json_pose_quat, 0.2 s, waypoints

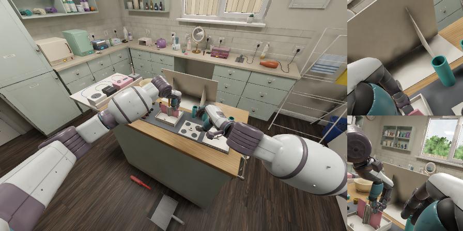R 570 -124 202, 43 37 -83, 90 -7 43, 50, tips 22 23 153, 30 93 155, 6 94 154. L 783 -9 111, 3 -1 -100, -90 44 -3, 0, tips 22 -48 153, 30 -67 154, 6 -68 154. Base. Head 0 43. Camera 133 0 647, 73 0 -68, 0 -100 0
{"right": {"position": [0.570, -0.124, 0.202], "rotation": [0.024, 0.670, 0.682, 0.293], "gripper": 0.050, "thumb": [0.022, 0.023, 0.153], "index": [0.030, 0.093, 0.155], "middle": [0.006, 0.094, 0.154]}, "left": {"position": [0.783, -0.009, 0.111], "rotation": [0.011, -0.531, 0.847, -0.012], "gripper": 0.000, "thumb": [0.022, -0.048, 0.153], "index": [0.030, -0.067, 0.154], "middle": [0.006, -0.068, 0.154]}, "base": [0.000, 0.000, 0.000], "head": [0.003, 0.750]}

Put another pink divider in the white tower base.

{"right": {"position": [0.570, -0.124, 0.203], "rotation": [0.023, 0.667, 0.685, 0.294], "gripper": 0.051, "thumb": [0.022, 0.022, 0.153], "index": [0.030, 0.093, 0.154], "middle": [0.006, 0.093, 0.154]}, "left": {"position": [0.784, -0.009, 0.111], "rotation": [0.006, -0.534, 0.845, -0.011], "gripper": 0.009, "thumb": [0.022, -0.043, 0.153], "index": [0.030, -0.073, 0.155], "middle": [0.006, -0.073, 0.154]}}
